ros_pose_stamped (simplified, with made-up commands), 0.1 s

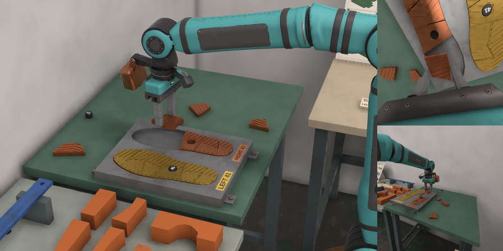R 636 65 85, 0 -1 -100, 5 100 -1, 49. Camera -86 1304 930, 40 -76 -52, -89 -46 -1
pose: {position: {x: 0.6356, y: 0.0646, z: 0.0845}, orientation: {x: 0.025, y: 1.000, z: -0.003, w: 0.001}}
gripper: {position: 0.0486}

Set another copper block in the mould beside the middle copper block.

pose: {position: {x: 0.6172, y: 0.1023, z: 0.0794}, orientation: {x: -0.140, y: 0.990, z: 0.001, w: 0.000}}
gripper: {position: 0.0386}
